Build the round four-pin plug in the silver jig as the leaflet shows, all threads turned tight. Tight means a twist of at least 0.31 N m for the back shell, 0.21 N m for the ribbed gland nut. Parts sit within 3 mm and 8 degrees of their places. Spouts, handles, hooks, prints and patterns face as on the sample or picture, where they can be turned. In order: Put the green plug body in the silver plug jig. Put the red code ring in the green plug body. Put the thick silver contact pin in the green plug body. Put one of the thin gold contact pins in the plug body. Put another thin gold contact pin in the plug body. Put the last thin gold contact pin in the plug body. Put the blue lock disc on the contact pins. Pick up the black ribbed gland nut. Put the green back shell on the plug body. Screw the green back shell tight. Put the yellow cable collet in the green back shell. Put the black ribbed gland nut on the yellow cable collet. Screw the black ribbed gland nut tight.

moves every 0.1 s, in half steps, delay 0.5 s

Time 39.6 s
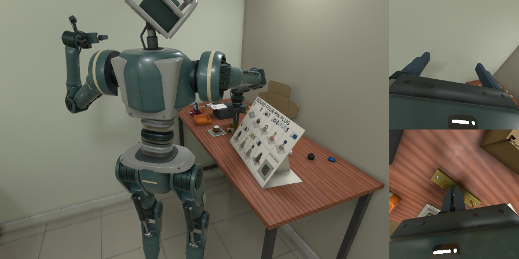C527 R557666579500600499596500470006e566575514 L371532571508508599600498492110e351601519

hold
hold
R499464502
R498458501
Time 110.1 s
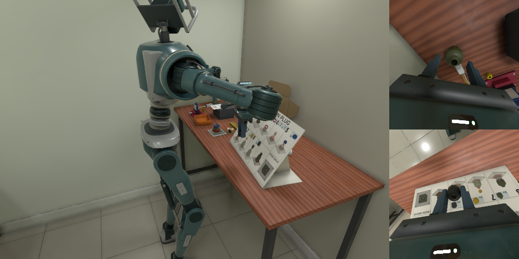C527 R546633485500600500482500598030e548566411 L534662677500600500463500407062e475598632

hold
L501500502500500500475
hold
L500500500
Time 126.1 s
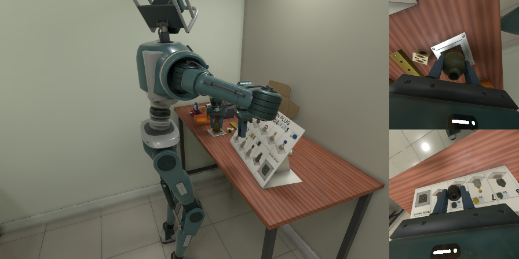C527 R546633485500600500482500598030e548567411 L525662564500600499417501555046e498579629

L501502497502610499500e523470488
L501502497501610497500
L501502497501608497500
L503502496499602498512
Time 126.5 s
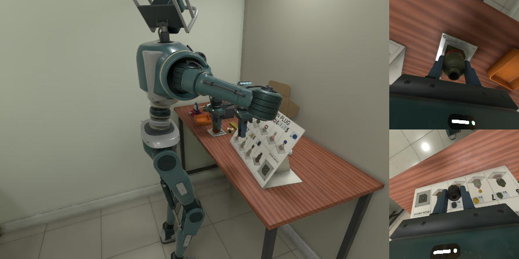C527 R546633485500600500482500598030e548567411 L525662564500600499472501596046e502573628

L503500496499568498500
L502496499499522498500
L500496500500462500500
L500498500500414500500e489518508
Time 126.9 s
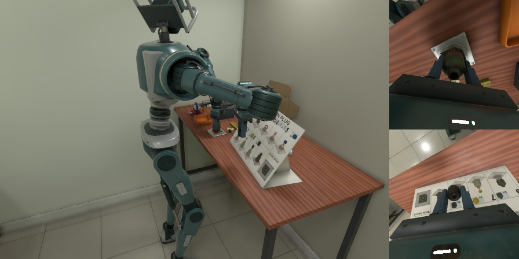C527 R546633486500600500482500598030e548567411 L524662564499600500557501582046e507567625

L500500500500392500500
L500500500498390501500
L499500503498388501500
L499500503500388500500
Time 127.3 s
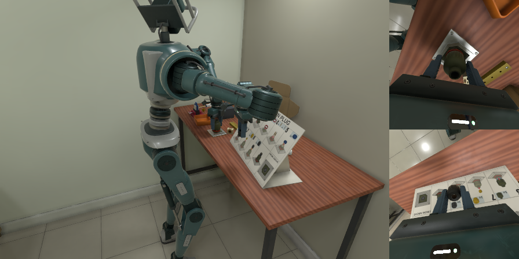C527 R546633485500600500482500598030e548567411 L525662564499600499564501577058e507565625

L500500500500388500500
L500502500498388501500e483526507
L501502502497388499500
L500500500500388500500
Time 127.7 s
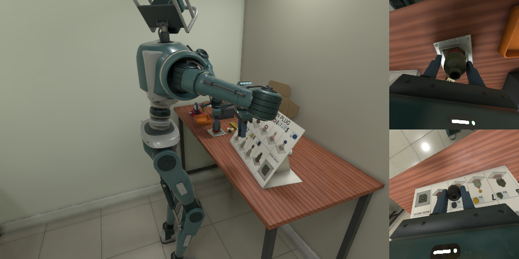C527 R546633485500600500482500598030e548567411 L525662564500600499489501599058e503571627

L498500501500388500500
L500500500500390500500
L500500500498390501500
L500500500498388501500e483522502
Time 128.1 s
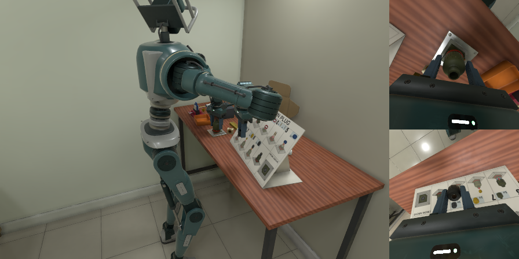C527 R546633485500600500482500598030e548567411 L525662564500600499414501551058e499577629

L499502503500388500500
L500500500500388500500
L498502501500388500500
L500500500500388500500
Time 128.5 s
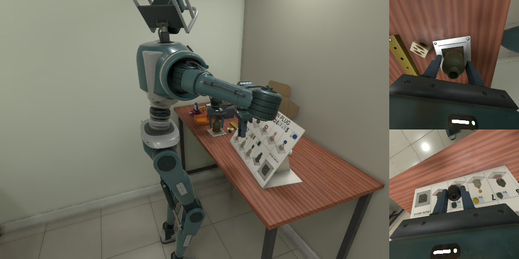C527 R546633485500600500482500598030e548567411 L525662564500600499402500482058e495584629

L500500500500388500500
L500500500500390500500e485522497
L498502501500390500500
L500500500500388500500
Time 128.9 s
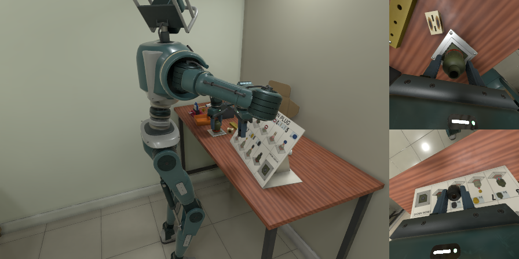C527 R546633485500600500482500598030e548567411 L525662564500600500455500411058e491589629

L498500501500388500500
L500500500500388500500
L499502498500388500500
L500502500500390500500e484524491
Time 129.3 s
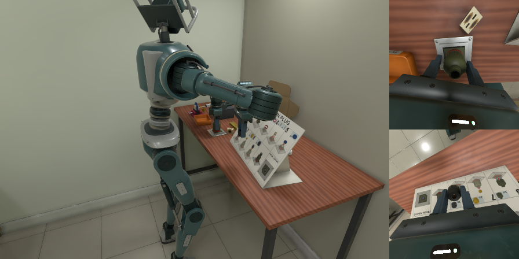C527 R546633485500600500482500598030e548567411 L525662564500600500525500403058e488595628

L498500501500390500500
L500500500500396500480
L500500500500430500500
L500500500500468500500
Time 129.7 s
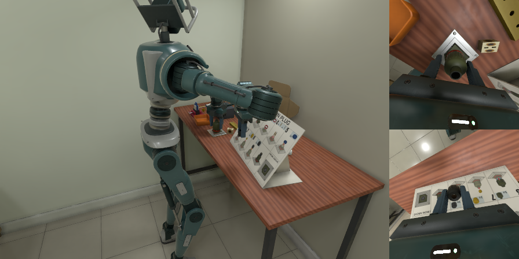C527 R546633485500600500482500598030e548567411 L525662564499600500592501462058e483601626

hold
hold
hold
hold
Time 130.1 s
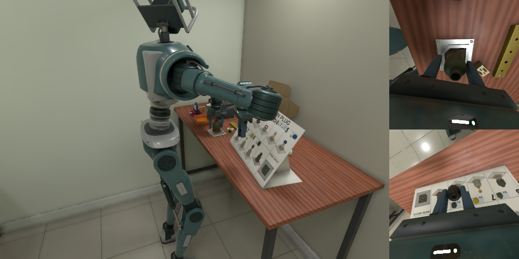C527 R546633485500600500482500598030e548567411 L525662564500600499597500522047e480606624

L497500499501548502500
L497500499501592502500
L497502499500612500500
L497502499500614500500e523468513
L496502497501616502500
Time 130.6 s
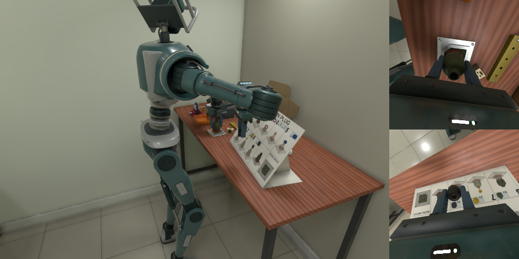C527 R546633485500600500482500598030e548567411 L525662564500600500598500521046e479607624

L496504497501614502500
L496504497501614502500
L497504499500614500500
L497504499499614503500e520470508
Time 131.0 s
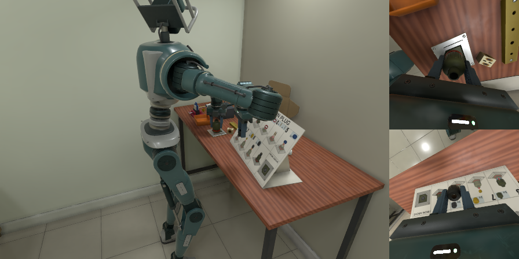C527 R546633486500600500482500598030e548567411 L525662564500600500584500445046e483601626

L497504499501614502500
L497504499500614500500
L497504499500614500500e519470506
L497504499500614500500
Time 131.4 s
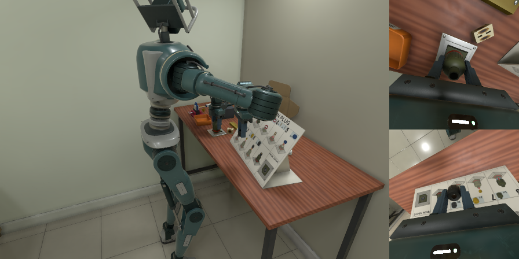C527 R546633485500600500482500598030e548567411 L525662564501600500517500401046e487596628

L497504499500614500500
L497504499500614500500
L498504501500614500500
L498504501500612500500e520468499
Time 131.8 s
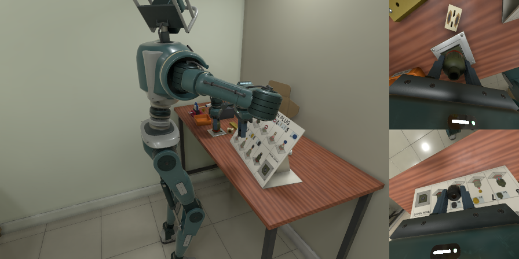C527 R546633485500600500482500598030e548567411 L525662564501600500447500415046e492589629

L500504500502612499500
L500504500502614499500
L500504500500614500500
L500504500500614500500
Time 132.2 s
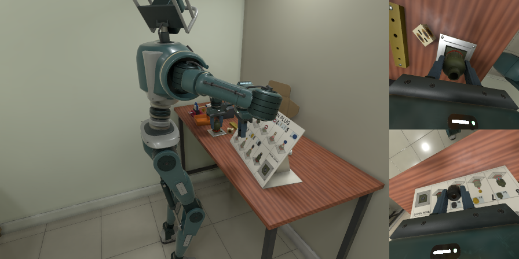C527 R546633485500600500482500598030e548567411 L525662564500600499400500491046e495584629

L500504500502614499500e523466492
L500502500502614499500
L502502499502614499500
L501502497499614498500
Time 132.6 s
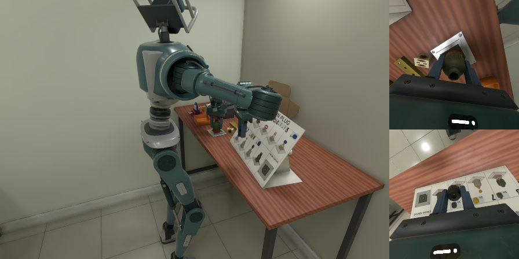C527 R546633485500600500482500598030e548567411 L525662564500600499419501558046e499578629

L501502497499614498500
L503502496501614497500
L503502496501606497511
L503500496499570498500
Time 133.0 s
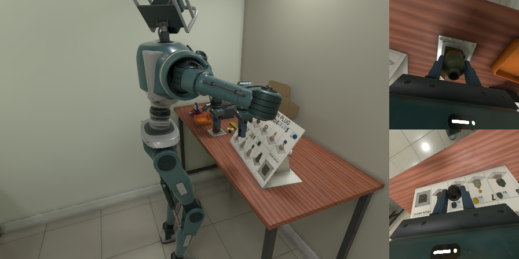C527 R546633486500600500482500598030e548567411 L524663564499600500488500599046e504571627

L502496499500524500500
L501496502500464500500e497498504
L500498500500416500500
L498500501500394500500
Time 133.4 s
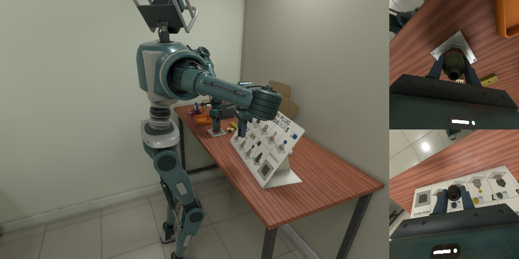C527 R546633485500600500482500598030e548567411 L524663564499600499568501573055e508565624

L499500503498388501500
L500502500497388499500
L500502500500388500500
L500500500500388500500
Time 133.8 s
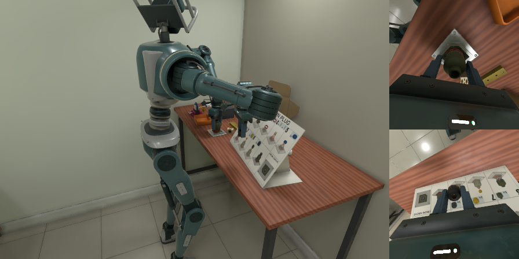C527 R546633485500600500482500598030e548567411 L525662564499600499548501588057e508565625

L501500502498388501500
L500500500497388499500
L498500501500388500500e484524504
L498500501500390500500
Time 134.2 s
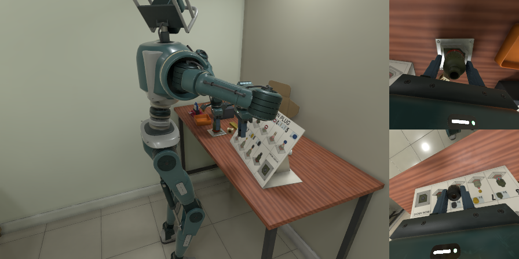C527 R546633486500600500482500598030e548567411 L525662564500600499469501595057e503573627

L501502502500390500500
L500502500498388501500
L500500500498388501500
L500500500500388500500
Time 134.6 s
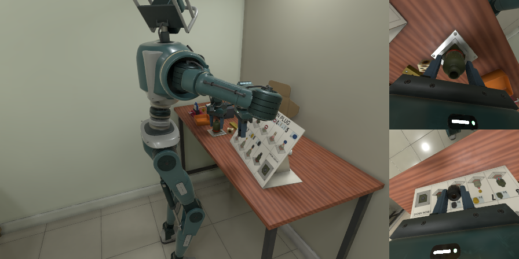C527 R546633486500600500482500598030e548567411 L525662564500600499409500541057e499579629

L500500500500388500500e486524499
L498500501500388500500
L498500501500388500500
L498502501500388500500
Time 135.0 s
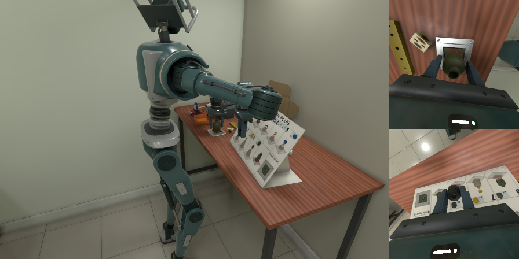C527 R546633485500600500482500598030e548566411 L525662564500600500412500453057e494585629

L500502500500390500500
L500500500500390500500e484524495
L500500500500388500500
L498500501500388500500
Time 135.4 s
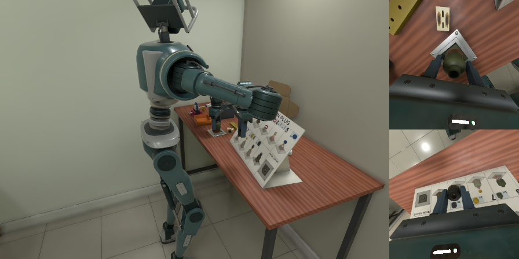C527 R546633485500600500482500598030e548567411 L525662564500600500465500406057e491591629

L500502500500388500500
L500500500500390500500
L500500500500390500500e484524491
L500500500500388500500
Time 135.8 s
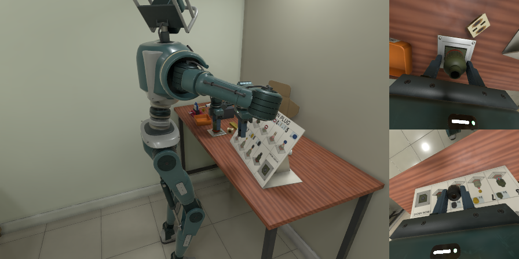C527 R546633485500600500482500598030e548567411 L525662564499600500554500416057e487596628

L499502498500394500480
L498502501500430500500
L500500500500470500500
hold
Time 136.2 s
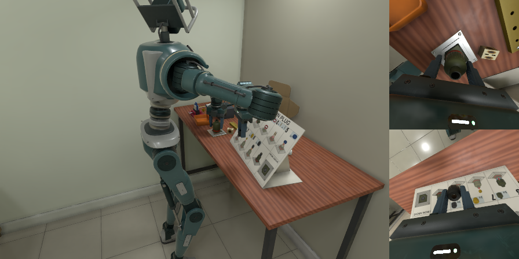C527 R546633485500600500482500598030e548567411 L525662564499600500596501472057e482602626

hold
hold
hold
L497500499500546500500
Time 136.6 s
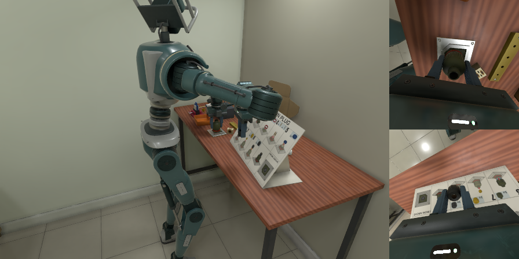C527 R547633485500600500482500598030e548567411 L525662564500600499597501525046e480606624

L497500499500592500500
L497502499501612502500e525466516
L497502499501614502500
L497502499500614500500
L497502499500612500500
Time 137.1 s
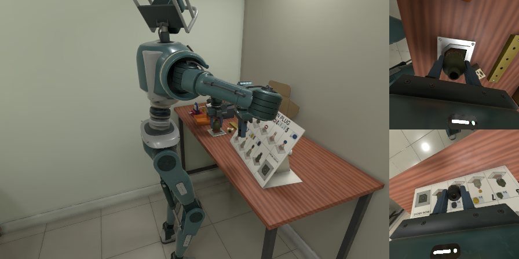C527 R546633485500600500482500598030e548567411 L525662564500600500600500503046e480606624

L497504499500612500500
L497504499501614502500
L497504499501614502500e522470507
L497504499500614500500
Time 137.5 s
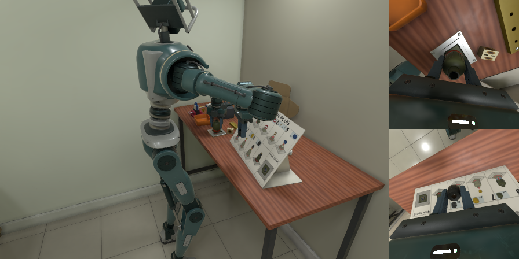C527 R546633485500600500482500598030e548567411 L525662564500600500571500429046e485599627

L497504499500614500500
L497504499501614502500
L497504499501616502500e522468502
L500500500500500500500
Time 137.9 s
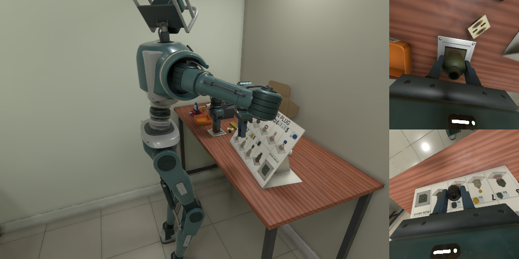C527 R546633485500600500482500598030e548567411 L525662564500600501506501400046e489594628

hold
hold
hold
hold
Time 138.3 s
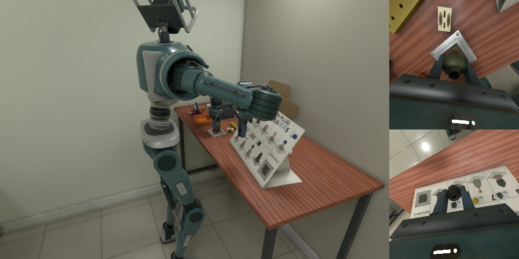C527 R546633486500600500482500598030e548567411 L525663564501600500434500425046e493588629

L500500500500492500512
hold
hold
L501500502
hold
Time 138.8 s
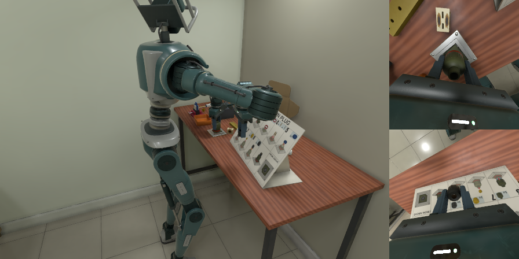C527 R546633485500600500482500598030e548566411 L525663564501600500447500415046e492589629

L500490500500500500500
L500474500
L500456500
L500440500
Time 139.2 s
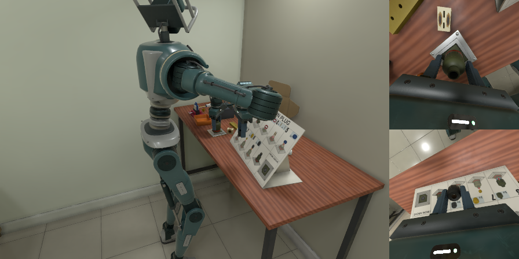C527 R546633485500600500482500598030e548566411 L525663564501600500449500414058e492589629

L497428508500508500500
L494420528499522503489
L489428556499540503500
L482446582498558505478
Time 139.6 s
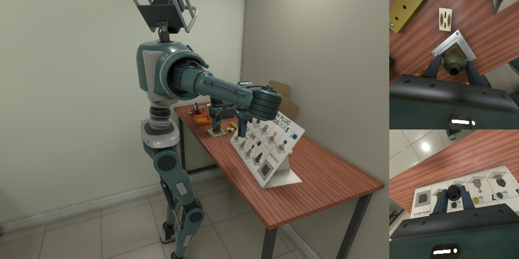C527 R546633485500600500482500598030e548566411 L525657564501600500450500414058e492587630

L478462600498568505500
L478472604497572506500
L478482604496574505500
L477492607496574505500
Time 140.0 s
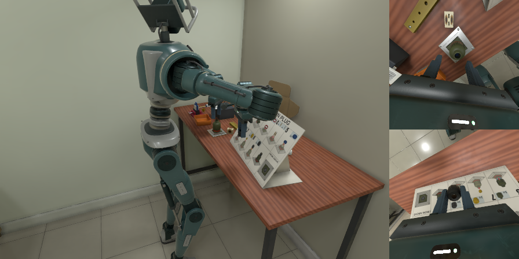C527 R546633485500600500482500598030e548566411 L523640572500600499432499426043e488578636

L476498610496572505500
L478498609495572503500
L477502607495574503500
L476508605495574503500
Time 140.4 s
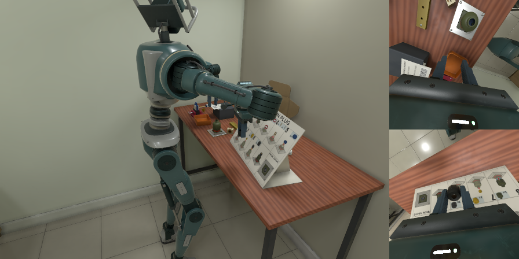C527 R546633485500600500482500598030e548566411 L519635594495600497405495470035e469568645

L479520602493574504500
L481534596491572505500
L481550589490572503500
L482564582489574501500
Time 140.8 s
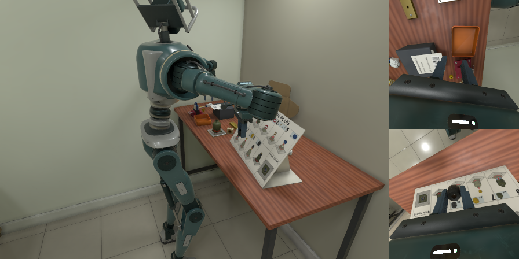C527 R546633485500600500482500598030e548566411 L515635614492600496402492516035e452564647

L482572577491572500500
L485574571492566502500
L490566550494548501500e530514500
L496552522497524499500
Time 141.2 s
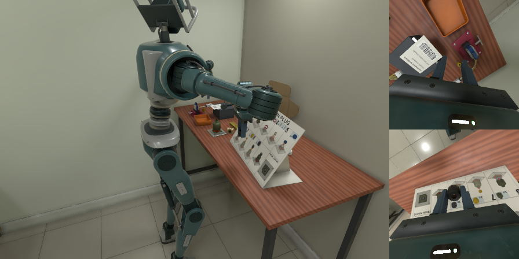C527 R546633485500600500482500598030e548566411 L510644637487599494428494569035e447563647

L499530507500508500500
hold
hold
L502502499
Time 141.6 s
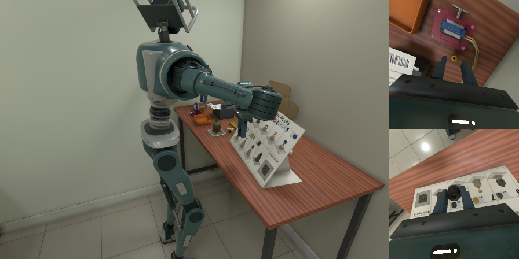C527 R546633486500600500482500598030e548566411 L507657649483598493459499591035e451567647

L504516495
L507530492
L505538493
L503534496
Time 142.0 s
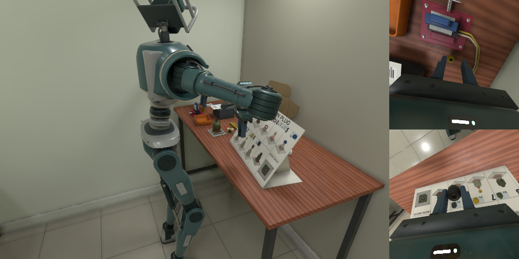C527 R546633485500600500482500598030e548566411 L507661650483598494462499593035e453568647

L500520500
hold
L500500500
L500500500499500498477
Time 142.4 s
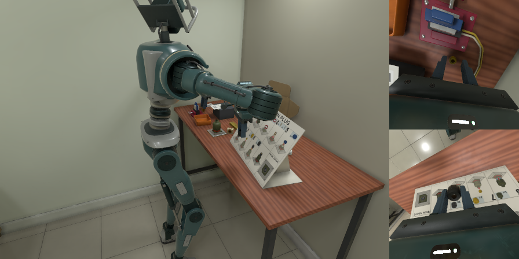C527 R546633485500600500482500598030e548566411 L508667649483598494462499593035e456570646

hold
L500500500500500500500
hold
hold
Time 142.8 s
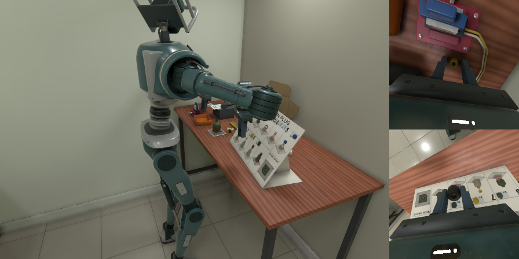C527 R546633485500600500482500598030e548566411 L508669649483598494462499593035e457571646

hold
hold
hold
L500482500
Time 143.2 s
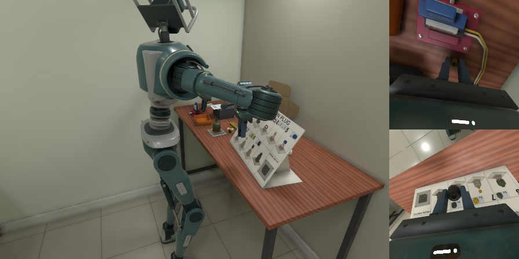C527 R546633485500600500482500598030e548566411 L508669649483598493462500593018e457571646

L501462497500498500500
L504436482502482499500
L507418462504464498500
L511406447504452495500
L512406437504444495500
L515410429503438496500
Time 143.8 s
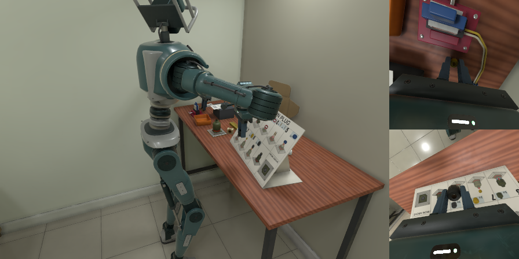C527 R546633486500600500482500598030e548566411 L508665649484598494462500592018e455570646

L516418424501436497500
L518436414500434496500
L520454401500434496500
L523474393499434498500
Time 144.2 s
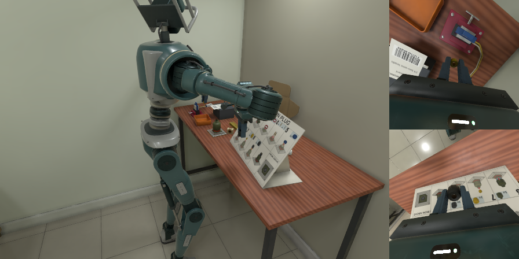C527 R546633485500600500482500598030e548566411 L510646638489599493434498575018e447564647

L524490388496436497500e548508502
L524500386496438497500e557508501
L524502388496438497500
L523508389495438498500
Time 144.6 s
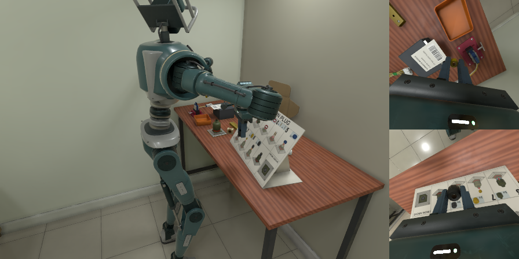C527 R546633485500600500482500598030e548566411 L515631617496600491405499531018e446562647

L523516389494436497500
L524524390492436497500
L521534394492440497500
L518546409493448499500e577546466
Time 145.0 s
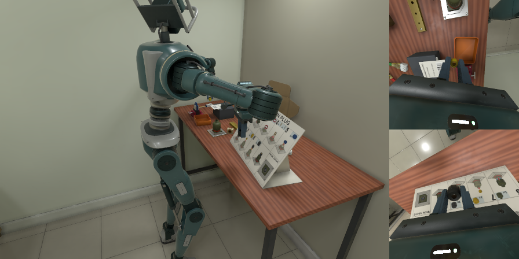C527 R546633485500600500482500598030e548567411 L520631593502599489401501486018e458564647

L515552429493458499500e559542467
L508548460496474500500
L502538487
L500522500
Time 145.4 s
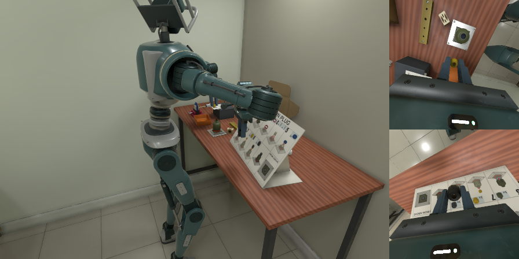C527 R546633485500600500482500598030e548567411 L523636573509599487414501449018e477572642

hold
hold
hold
hold
